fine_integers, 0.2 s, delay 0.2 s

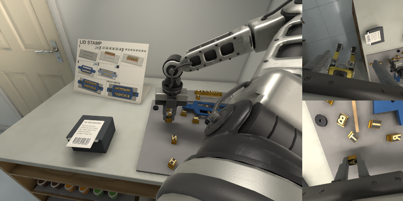R 266 -440 916, 0 0 -100, -86 -52 0, 21. L 402 -42 1276, 0 0 -100, 0 -100 0, 110. Base. Head -55 35. Camera 91 -72 1279, 47 -67 -58, -82 -58 0
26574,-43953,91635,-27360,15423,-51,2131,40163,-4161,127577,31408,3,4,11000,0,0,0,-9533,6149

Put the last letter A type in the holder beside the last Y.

25586,-48803,93967,-24799,19234,55,1230,40162,-4173,127571,31409,2,6,11000,6,2,2,-9530,6149
